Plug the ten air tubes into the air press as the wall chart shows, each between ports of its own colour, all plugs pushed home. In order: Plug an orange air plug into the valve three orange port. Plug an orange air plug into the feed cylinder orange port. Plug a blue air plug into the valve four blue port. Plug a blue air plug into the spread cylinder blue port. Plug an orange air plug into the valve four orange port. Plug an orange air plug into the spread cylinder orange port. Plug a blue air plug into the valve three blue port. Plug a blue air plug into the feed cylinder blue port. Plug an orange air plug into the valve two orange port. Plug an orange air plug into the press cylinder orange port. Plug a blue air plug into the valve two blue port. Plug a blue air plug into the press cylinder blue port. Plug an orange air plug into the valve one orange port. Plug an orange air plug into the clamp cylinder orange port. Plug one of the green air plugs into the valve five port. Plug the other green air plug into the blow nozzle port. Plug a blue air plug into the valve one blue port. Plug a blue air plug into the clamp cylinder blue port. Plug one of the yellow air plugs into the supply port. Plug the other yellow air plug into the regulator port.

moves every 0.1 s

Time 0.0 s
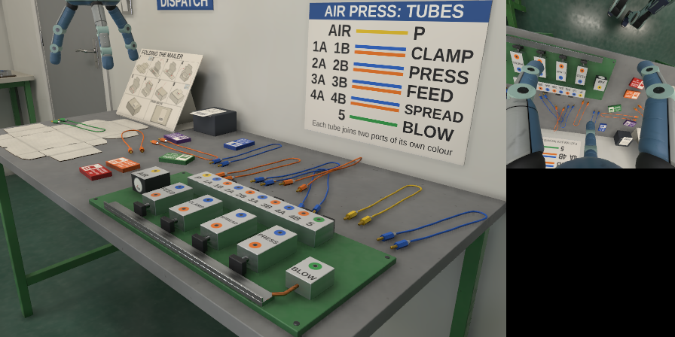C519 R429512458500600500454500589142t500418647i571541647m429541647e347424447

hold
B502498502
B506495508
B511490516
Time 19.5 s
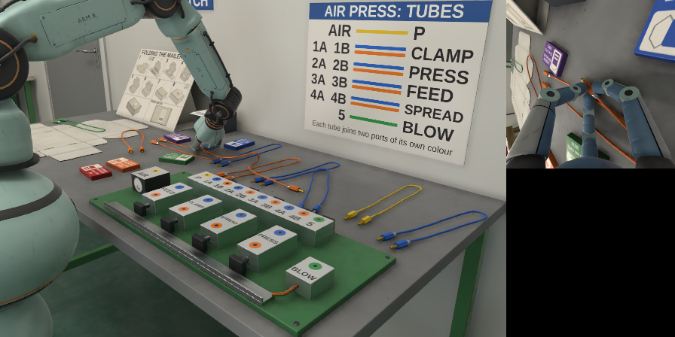C519 R457593586463568563535574442009t500485647i514503645m492501642e445484503

hold
R501495500
R501488500
R500481500
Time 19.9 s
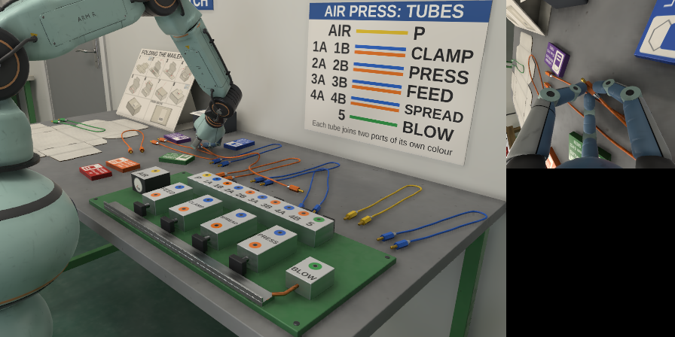C519 R458590586463568563535574442009t500485647i515504645m493502642e444482503

R500479500
R500486500
hold
hold
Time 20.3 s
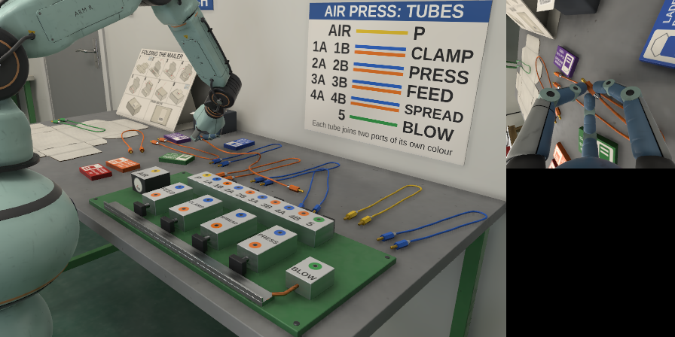C519 R457584586463568563535573442009t500485647i515504645m493502642e443478501

hold
Ri484495492m514494490
Ri484495491
hold
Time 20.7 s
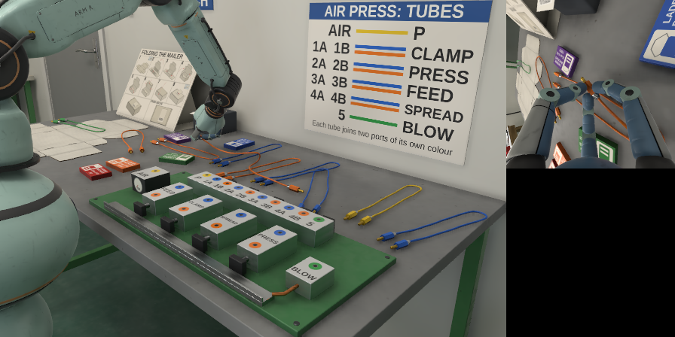C519 R457584586463568563535573442009t500484647i514503644m492499642e443478501

Ri485496492m515497491
Rt500501499i486497493
Rm515499492
hold
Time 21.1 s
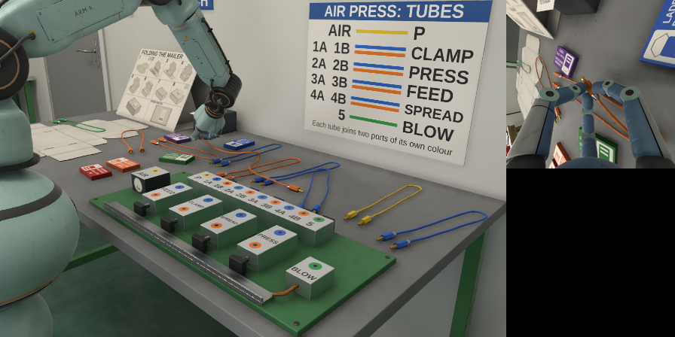C519 R457584586463568563535573442009t500484647i514503644m492499642e443478501

hold
hold
hold
hold
hold
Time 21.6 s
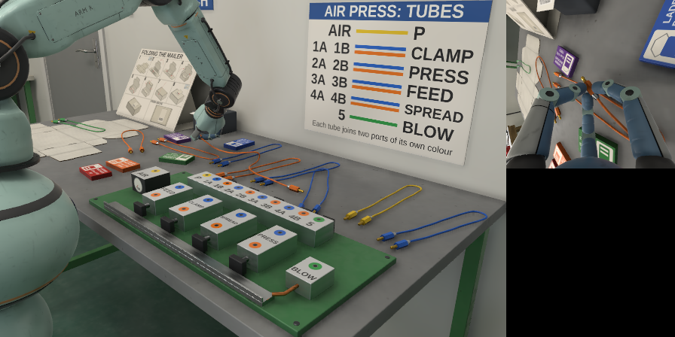C519 R457584586463568563535573442009t500484646i514503644m492499641e443478501

R500488500501499498500
R500475500501498494500
R499468500501495490500
R499466500500492486500
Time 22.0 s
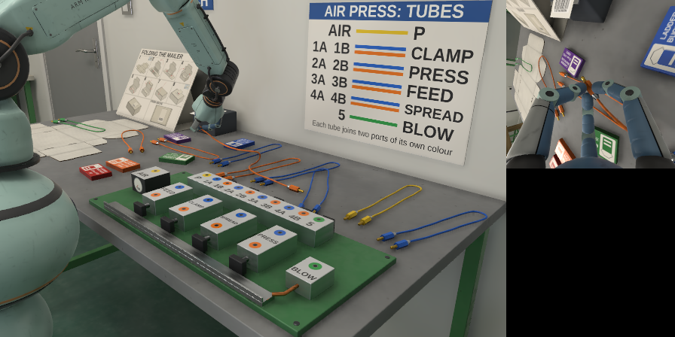C519 R458575586466570563543571444009t500484646i514503644m492499642e440470499

R500466499500491484500
R500467497500491484500
R501469491499492484500
R503471485498493484500
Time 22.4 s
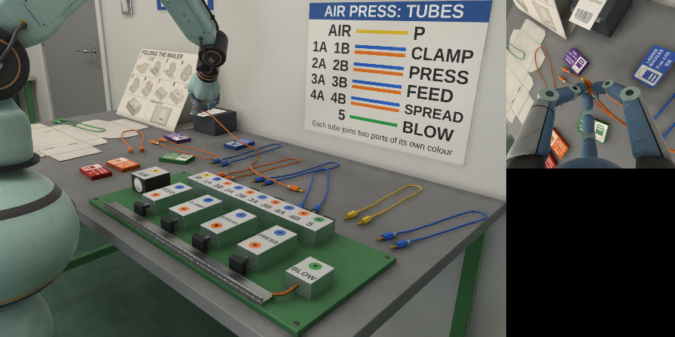C519 R458561583477577559566557451009t500484646i514503644m492499642e433456494

R504473481498492484500
R504477478498492484500
R505479477497493484500
R505480476496493484500
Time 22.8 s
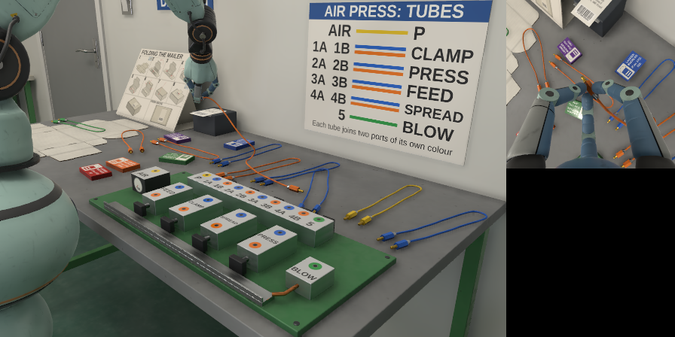C519 R460550574490583555583537458009t500484646i514503644m492499642e426444486

R505482475496492484500
R506484474497492484500
R506485474497492484500
R506485474496492484500
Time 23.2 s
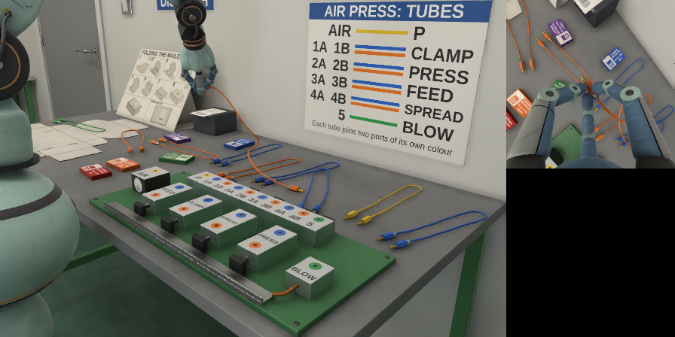C519 R463543562505586551594514468009t500484646i514503644m492499642e419435477

R505486474496492484500
R505487474496492485500
R506487474496492485500
R506488474496492484500
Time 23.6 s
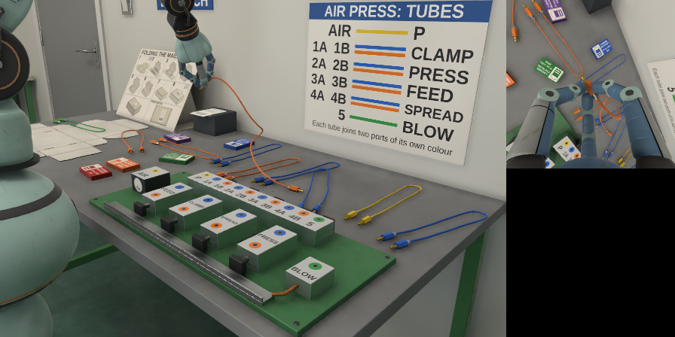C519 R466537551519586548597490480009t500484646i514503644m492499642e413428468

R506488473496491484500
R507489472496491485500
R508491471496492485500
R508492471495492485500
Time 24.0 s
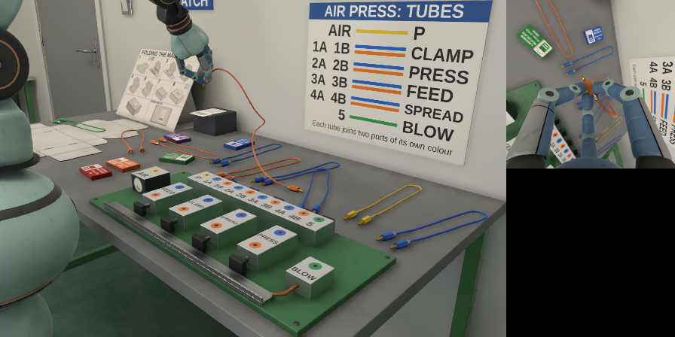C519 R469532538533582547594465494009t500484646i514503644m492499642e407423459

R509493470495491485500
R511495469495491485500
R512497467494492485500
R514499465494492486500
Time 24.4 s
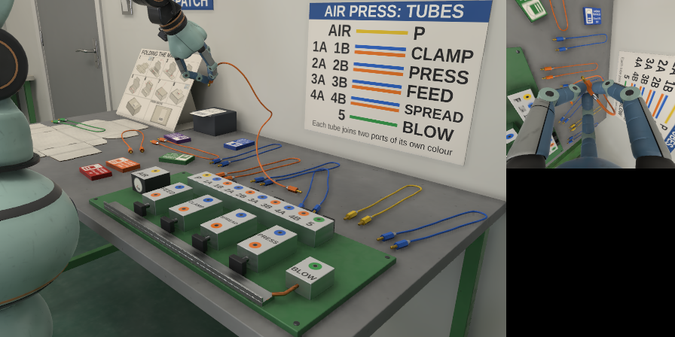C519 R474529525545576546583445509009t500484646i514503644m492499642e402421452

R515501464493492486500
R517503462492492486500
R518505460492491486500
R520508459491491487500
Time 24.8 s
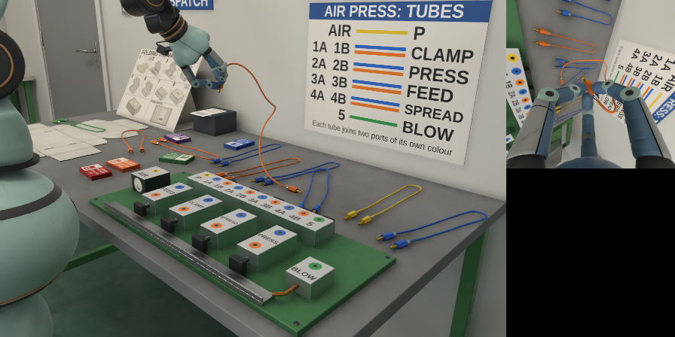C519 R481530509555570545567431527009t500484646i513503644m492499642e400420448

R522512458490492489500
R523516457490492490500
R523519457491492491500
R524520458492492493500
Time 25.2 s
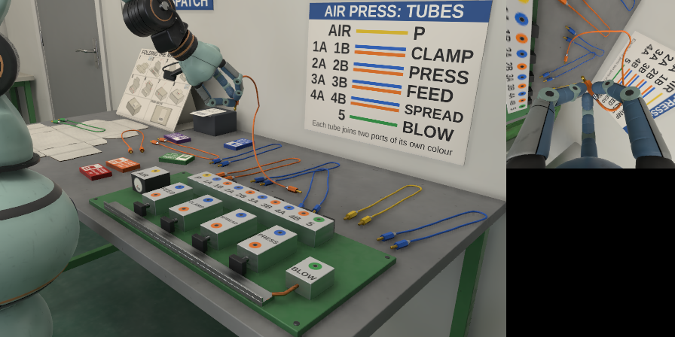C519 R491537490560568543551427545009t500484646i513503644m492499642e408422449

R524521459493493494500
R523522460495494495500
R523524460496494497500
R523526461497493498500
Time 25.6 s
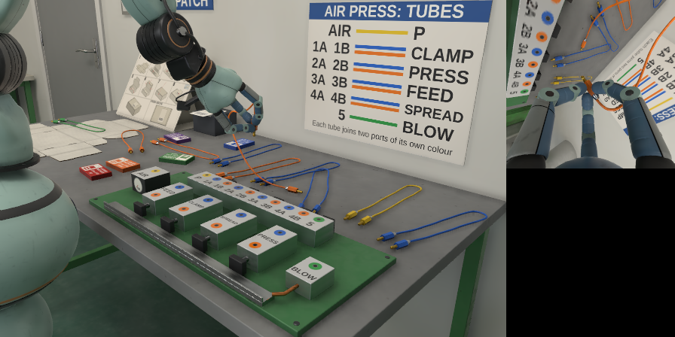C519 R501547472560567544540428556009t500484646i513503644m492499642e425427446

R521530464499493498500
R518532468500494499500
R514533475500495501500
R509532484501495502500
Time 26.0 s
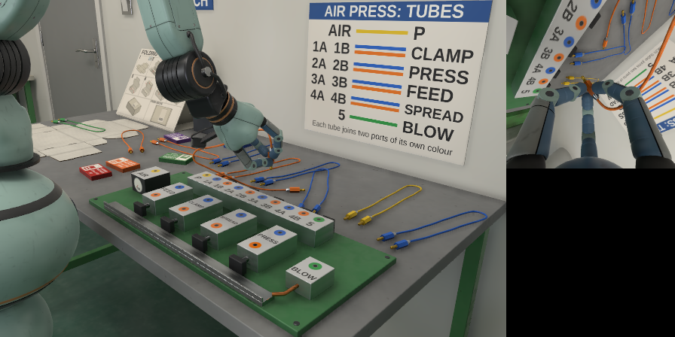C519 R509561458555567549534428560009t500484646i513503644m492499642e445438437

R504528492501498502500
R501524497500500503500
R500513500
R500504500
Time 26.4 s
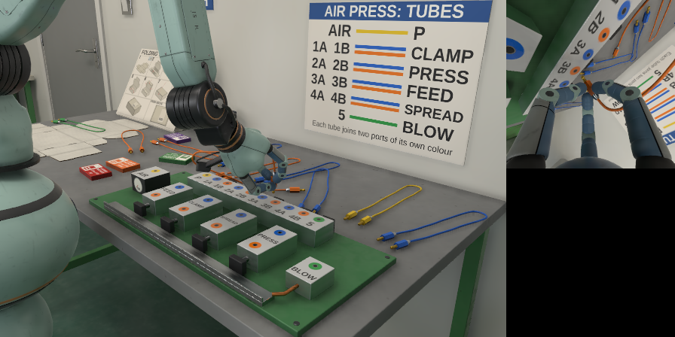C519 R510571456552569551535428561009t500484646i513503644m492499642e454445435

R500500500
hold
hold
hold
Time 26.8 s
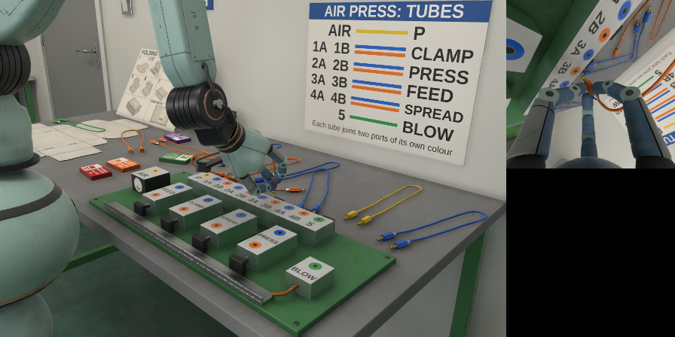C519 R510571456552569551535429561009t500484646i513503644m492499642e454445435

hold
R501504498500500499500
R503508497500500498500
R503508498
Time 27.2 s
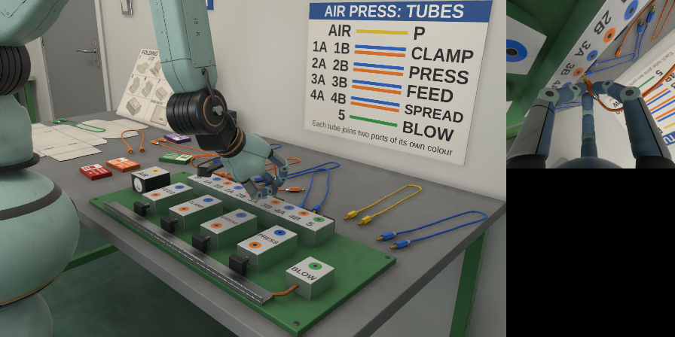C519 R511573455553568551533428561009t500484646i513503644m492499642e455447434

R501507499
R500505500
R500504500
R500504500
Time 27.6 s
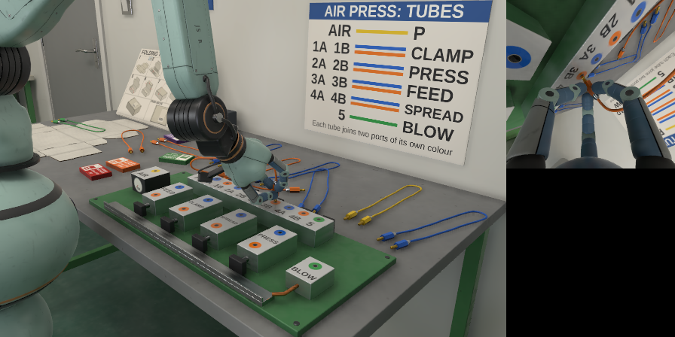C519 R511575455553568551533428561009t500484646i513503644m492499642e457449434

R500505500
R500504501497500503500
R500503501495500506500
R499505500496500505500t500500501
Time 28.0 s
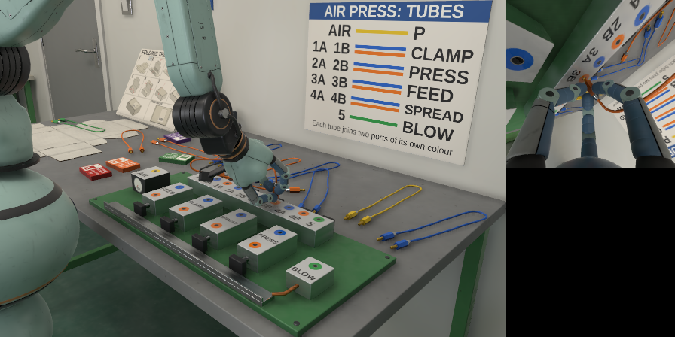C519 R511577456550572548537432564009t500485646i513504644m492500642e457449435

R499508499
hold
Rm516497491
Rm516497490
hold
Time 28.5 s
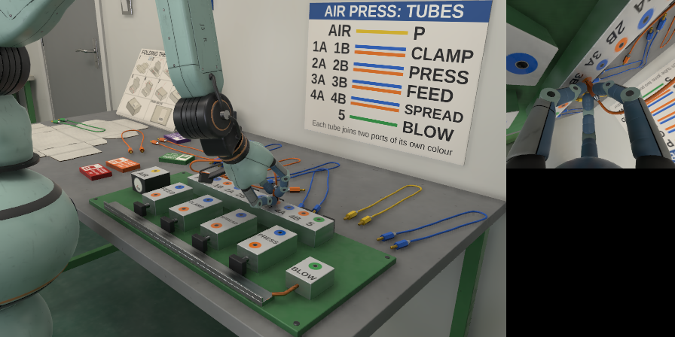C519 R511578455549573548537433564009t500485647i512505644m492500643e457449435

hold
R499501500i490496495m512497493
R499499500i497499499m504499498
R500499500t500499500i501501500m499501500
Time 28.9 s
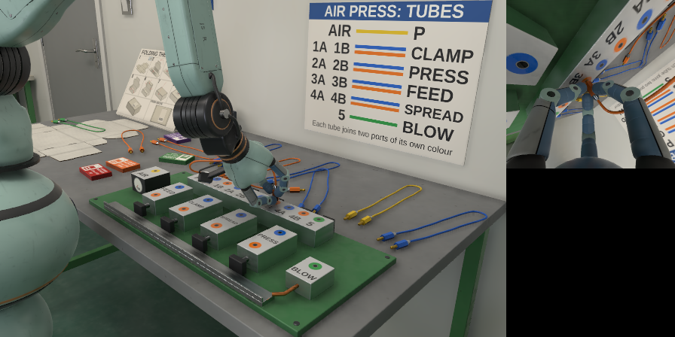C519 R511578455549573548538433564009t500485647i513504644m491499643e457449435

R500498500499500500500t500496500i503502500m497502500
R500496501498500502500m497503500
R499494501496500504500
R499493501495500505500i500501500
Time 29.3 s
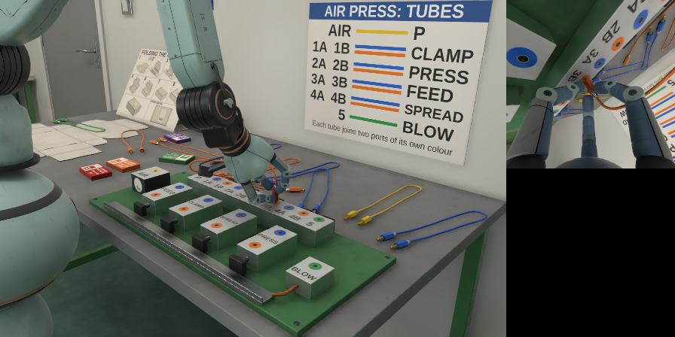C519 R510576455546577544540438567016t500481647i515506644m488502643e455446437

R500494501496500505500t500498500i499501501m497503502
R500496501t500499500i500502502m496505503
R500499500499500501500i501502502m496506503
R500500500i502502501m497505502
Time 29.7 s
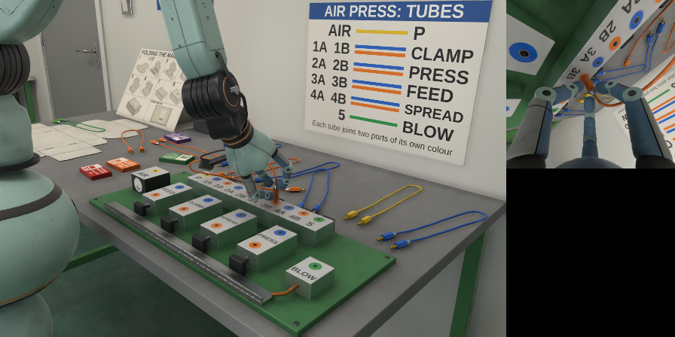C519 R510575455543580542542441569020t500480647i516508646m485507645e452444438

Ri501502501
Rt500505499i493497500m508497500
Ri485492492m515492492
hold
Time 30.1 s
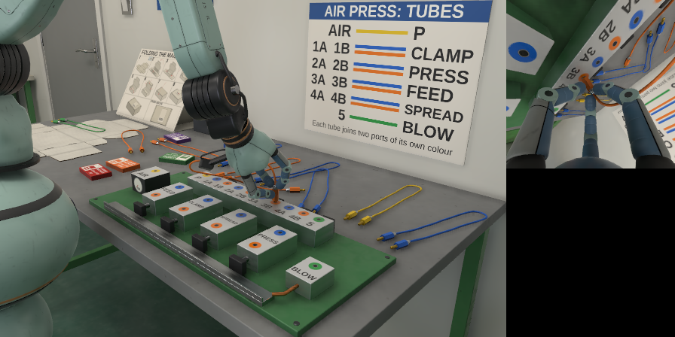C519 R510575456543580542542441569009t500484646i510505644m491504644e452444438

Ri486492491m514492491
Ri485494490m515494490
Ri484496490m516496490
hold
Ri485497491m515497491
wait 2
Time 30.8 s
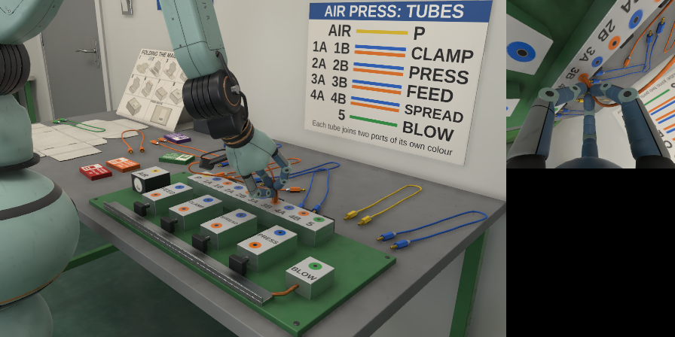C519 R510575456543580542542441569006t500485646i509502642m492502642e452444438

R501502500
R502504502
R501507501
R500511500
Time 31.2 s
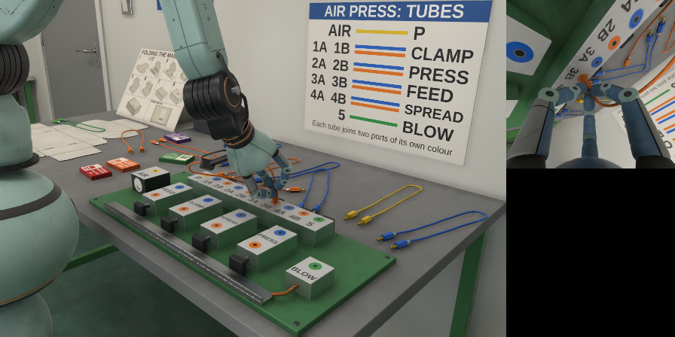C519 R511575456543580542542441569006t500485646i509503642m492502642e453445438

R500512499t500500501
R500511499
R502509499
R504509500
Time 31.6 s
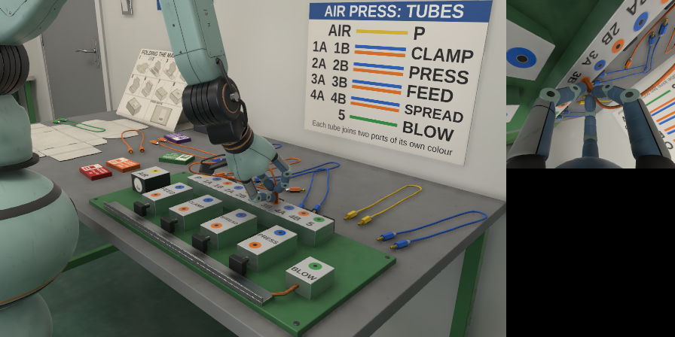C519 R510577456544579542542440568008t500485647i509506642m491505642e454446438

R501510502
R499510503
R499510501
R500509499
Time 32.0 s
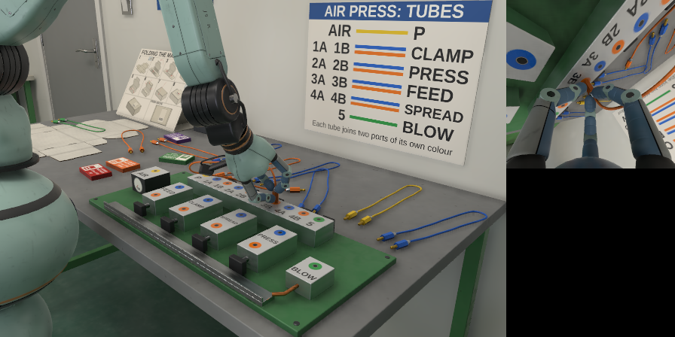C519 R510577456544579543542440568009t500485647i508507641m490505642e455446438

hold
hold
R501503500t500494500i509502505m496503503
R500499500i514504507m489507505
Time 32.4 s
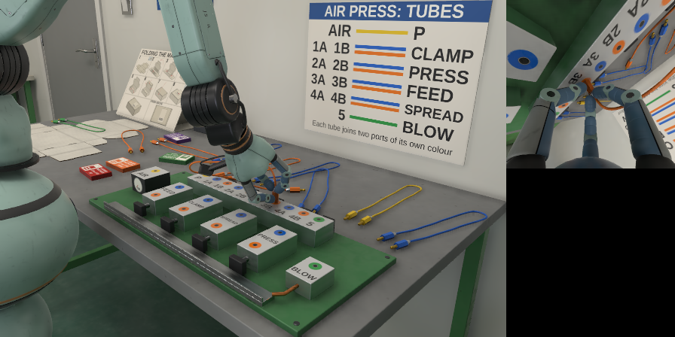C519 R510577456543579542542440568010t500484647i508508642m490506643e454446438

R500498500i516505506m487508505
R500498500i510503504
R499497499i501500500m498501500
R498496498i497499499m502499499
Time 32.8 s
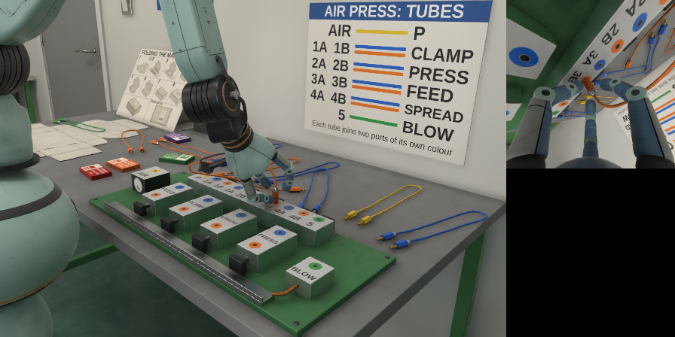C519 R510576455543580542542441569032t500479647i522512648m478513648e453445438

R495492496500501499500m503498499
R493486493500502498500
R492479492499502498500
R490473492499502497500
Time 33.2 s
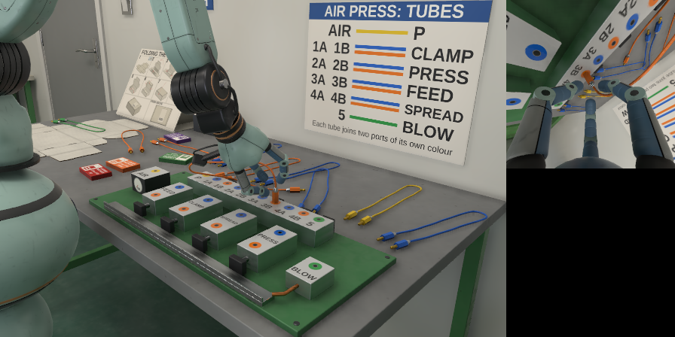C519 R507570453546579540543440568028t500479647i519511647m481511647e448440437

R493464496500501494500
R497460505500499492500
R504470523500495493500
R510482538500491494500
